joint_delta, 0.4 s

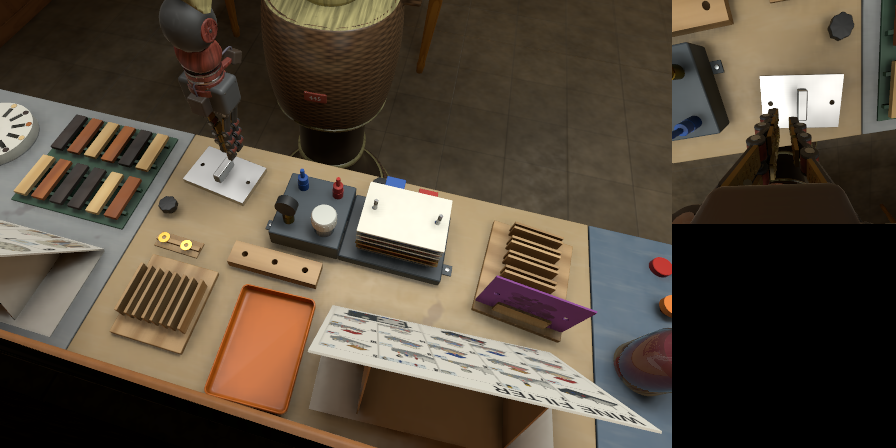R joints 15 23 14 120 1 23 -5, 477 -113 124, 0 1 -100, -18 -98 -1, 13. Torso joints 279. Base. Camera 983 227 785, -49 -10 -87, -23 97 2

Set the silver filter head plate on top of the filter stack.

R538529514483496469474523 B500500500
